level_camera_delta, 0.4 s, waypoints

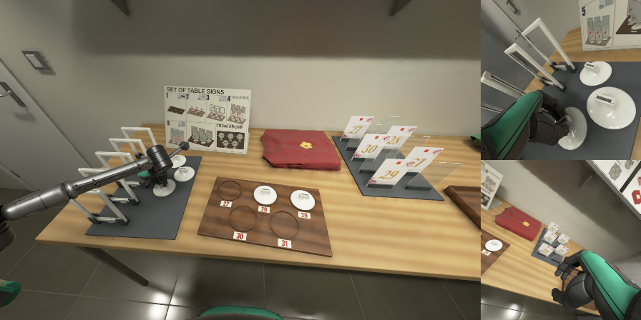R 487 112 104, 0 100 1, 29 -1 96, 22, tips 15 28 124, 24 65 125, 6 65 125, -10 40 66, -21 39 59. L -308 526 433, -1 100 0, 82 0 -57, 8, tips 16 -35 124, 24 -59 125, 6 -58 126, -10 -40 61, -21 -40 55. Base. Head 4 41. Camera 566, 0 68 73, 100 0 0

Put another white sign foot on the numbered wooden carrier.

R500500500500500500501t500500500i500500500m500500500r500500500l501500499 L518457498500503500492t502482493i498509497m499510495r500499497l500500498 B500500500
